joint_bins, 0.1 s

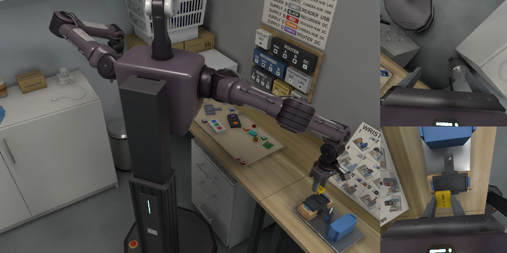R joints 74 125 -112 94 -55 7 9, 93 -642 861, 1 0 -100, -76 65 0, 35. L joints -30 116 11 108 -63 15 121, 410 422 976, 0 0 -100, 0 100 0, 110. Torso joints 769. Base. Camera -907 -447 1864, 74 27 -62, 33 -94 -1

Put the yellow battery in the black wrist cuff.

129 125 123 123 132 130 126 59 129 128 128 128 127 128 128 255 127 128 128 128
